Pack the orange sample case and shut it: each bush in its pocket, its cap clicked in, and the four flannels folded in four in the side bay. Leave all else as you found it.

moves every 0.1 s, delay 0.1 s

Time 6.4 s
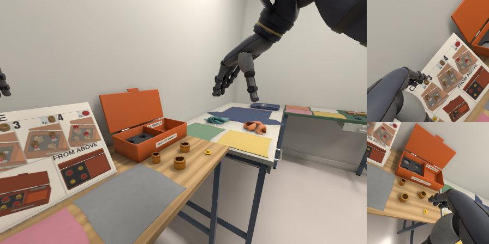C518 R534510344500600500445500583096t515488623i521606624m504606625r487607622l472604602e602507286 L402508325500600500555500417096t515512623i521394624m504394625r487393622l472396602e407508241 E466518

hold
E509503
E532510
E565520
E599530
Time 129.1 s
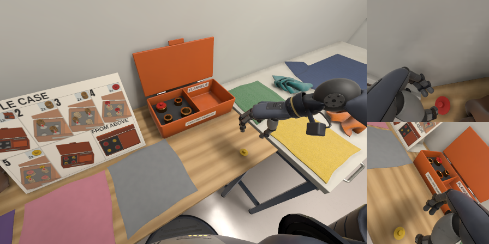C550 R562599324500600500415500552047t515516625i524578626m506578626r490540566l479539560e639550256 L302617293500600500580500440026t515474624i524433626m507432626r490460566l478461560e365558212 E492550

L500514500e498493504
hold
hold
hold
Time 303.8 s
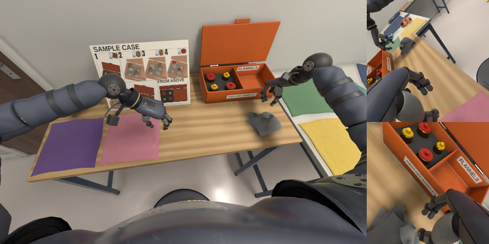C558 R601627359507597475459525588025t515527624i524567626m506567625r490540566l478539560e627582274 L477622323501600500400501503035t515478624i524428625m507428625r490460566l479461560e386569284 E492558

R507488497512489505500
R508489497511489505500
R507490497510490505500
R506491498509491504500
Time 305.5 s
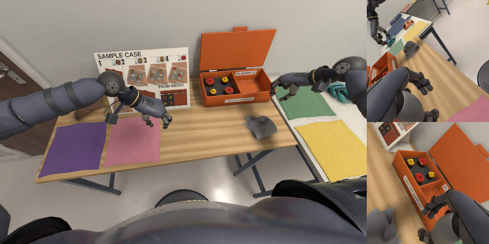C558 R605618358500600500438500579025t515527624i524567626m506567625r490540566l478539560e633576263 L477620323501600500400501503035t515478624i524428625m507428625r490460566l479461560e386568285 E492558

R500482500e500481499 L500483500e501481500
R500488500e499484499 L500488500e501484500
hold
hold
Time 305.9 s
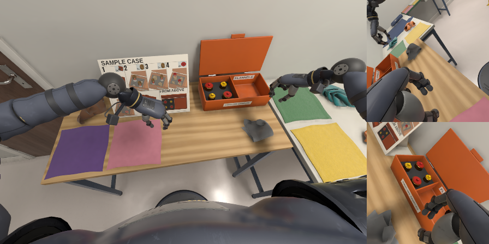C558 R606620358500600500439500579025t515527624i524567626m506567625r490540566l478539560e632577263 L477622323501600500400501503035t515478624i524428625m507428625r490460566l479461560e386569285 E492558

hold
L500499500
hold
R496499498t500496500i500504500m500504500 L498500500t500498500m500501500
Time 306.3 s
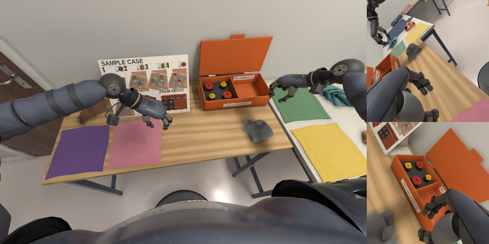C558 R605620358500600500438500579025t515527624i524567626m506567625r490540566l478539560e632577263 L477622323501600500400501503035t515478624i524428625m507428625r490460566l479461560e386568284 E492558

R490501494500498500500 L495501503t500493499i500502500m500503499r500500499l500499499
R482503490500495500500t500496500 L492503506t500498500i500500501m500501500r499500500l500499500
R475504486500493500500 L490505508500499500500t500501500i500501500
R468505483500492500500 L487506509r500500501
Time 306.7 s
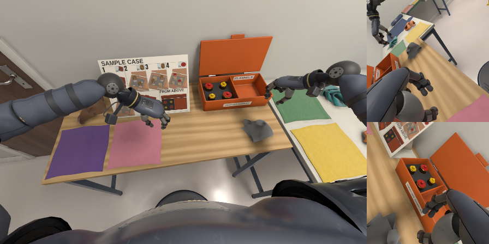C558 R599621355500600500434500575033t515523624i524571626m506571625r490540566l478539560e633577261 L474623325501600500400501503031t515475624i524428626m507429625r490460566l479460559e385569283 E492558

R462507480500490501500 L484506511500498501500m500499500
R457507477500488501500 L483507512l500501500
R455507476500488500500 L483508513500498500500t500501500
R455508476500488500500 L482508514501498500500
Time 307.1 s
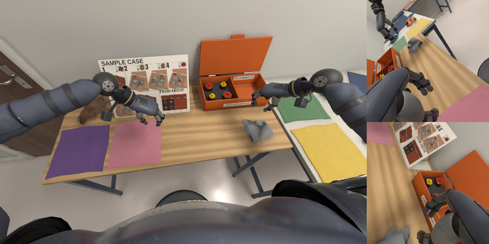C558 R581624345500600500423500563034t515522624i524571626m506571625r490540566l478539560e632580260 L467626330500600499400500500033t515477624i524429625m507429625r490460566l478461560e384570282 E492558

R455508476500488500500 L482507514501498500500
R455508476500489501500 L482508513500498500500
R455508477500489501500 L483508512500498500500
R454508479500489500500 L484508512
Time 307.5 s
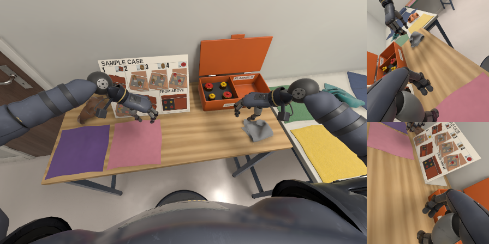C558 R562627335500600500413500549034t515522624i524571626m506571625r490540566l478539560e629585261 L459630336500600500400500497034t515478624i524429625m507429625r490460566l478461560e383571280 E492558

R454508480500489500500 L485508511500499500500
R453508481500490501500 L487509510500498500500
R453508481500490501500 L488509509
R452509482500490500500 L489508509500499501500
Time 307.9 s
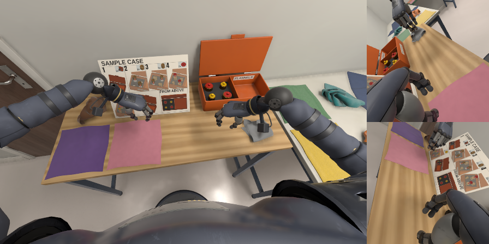C558 R542631327500600500406500535034t515522624i524571626m506571625r490540566l478539560e622595267 L454634340500600500400500495034t515478624i524429625m507429625r490460566l478461560e383573280 E492558

R452509483500491500500 L490508508500499501500
R452509485500491500500 L490509508501499500500
R452509486500491500500e466527515 L491509507501499500500
R451510486500492501500e462526513 L491509506500499500500
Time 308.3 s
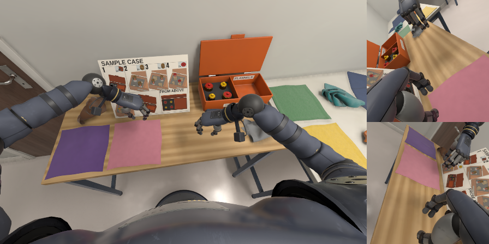C558 R522635320500600500403500522034t515522624i524571626m506571625r490540566l478539560e608607274 L449637343500600500400500494034t515478624i524429625m507429625r490460566l478461560e384574280 E492558

R451510486500492501500 L492509505500499500500
R452510486500492500500 L492509505500499500500
R452509486500492500500 L493509506500499500500
R451509486500492500500 L493509506500499500500
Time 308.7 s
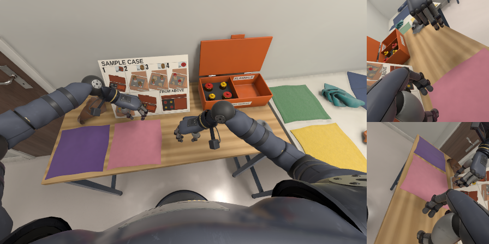C558 R501640314500600500401500511034t515522624i524571626m506571625r490540566l478539560e592615280 L446641346500600500400500492034t515478624i524429625m507429625r490460566l478461560e385576280 E492558

R451509486500492501500 L492510506500499500500e502500502
R452509486501492501500 L491509506
R452510486501492500500 L492509506500499500500
R453510486500492500500 L493509506500498500500
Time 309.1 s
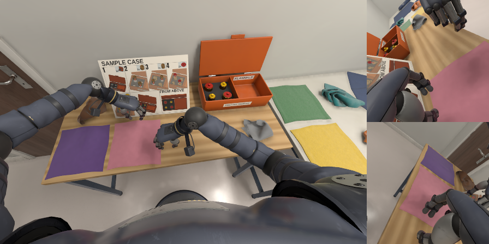C558 R480644309500600501400500499034t515522624i524571626m506571625r490540566l478539560e574620284 L443645349500600500400500491034t515478624i524429625m507429625r490460566l478461560e387577281 E492558

R455510487500493501500 L493510506
R459510489500495501500 L493510505
R464511491500496500500 L495510504
R468512493 L496511504
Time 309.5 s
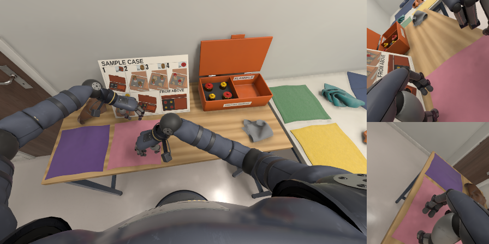C558 R462648304500600500401500490034t515522624i524571626m506571625r490540566l478539560e559621286 L440650351500600500401500490034t515478624i524429625m507429625r490460566l478461560e388579282 E492558

R470514494e473503494 L497513504
R471515495500500501500 L498514503
R472515495 L498513503
R475513496 L497512503
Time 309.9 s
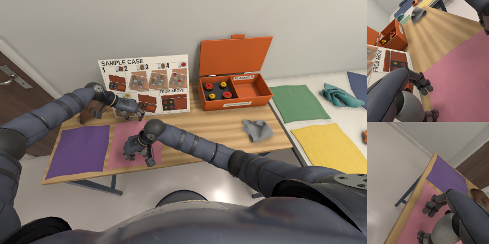C558 R450655302500600500401500489034t515522624i524571626m506571625r490540566l478539560e547621284 L439655352500600500401500490034t515478624i524429625m507429625r490460566l478461560e391582283 E492558

R480511497e486495506 L498510503
R487508498e493493510 L499507502
R494503499
hold
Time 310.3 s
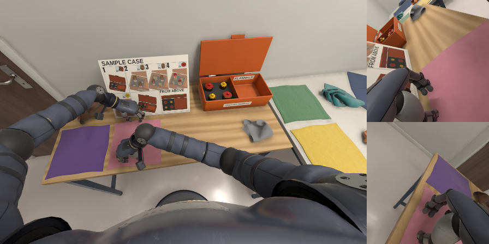C558 R443658301500600500401500489034t515522624i524571626m506571625r490540566l478539560e543619286 L438659353500600500401500490034t515478624i524429625m507429625r490460566l478461560e393583284 E492558

hold
hold
hold
hold
R501500501
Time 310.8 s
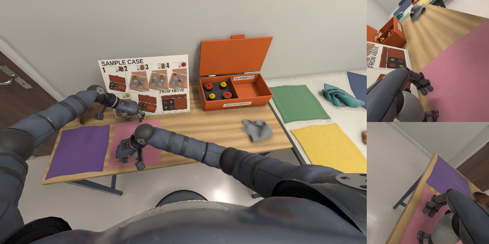C558 R443658301500600500401500489034t515522624i524571626m506571625r490540566l478539560e543619286 L438659353500600500401500490034t515478624i524429625m507429625r490460566l478461560e393583284 E492558

hold
hold
hold
R500504500e502499503 L500504500
R500508500500500501500e504499505 L500507500
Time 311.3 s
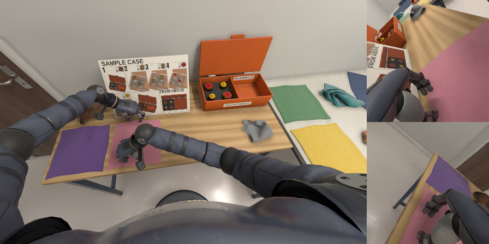C558 R444659301500600500401500489034t515522624i524571626m506571625r490540566l478539560e544619287 L438659353500600500401500490034t515478624i524429625m507429625r490460566l478461560e393583284 E492558

R500510500e505498505 L500509499500500499500
R501509500500500502500e504498504 L500509500
R501509500 L499510500501499499500
R501509500 L500509499501500499500
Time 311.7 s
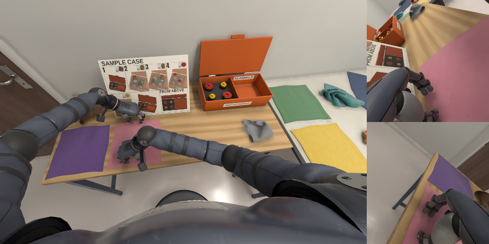C558 R444663301498600500401498490034t515522624i524571626m506571625r490540566l478539560e546619288 L438663353501600500401501489034t515478624i524429625m507429625r490460566l478461560e395586284 E492558

L500505499500500499500
hold
R500500500 L500501500
hold
Rt500504500i500495500m500496500 Lt500496500i500503500m500504500
Ri500494500m500495500 Li500504500m500505500
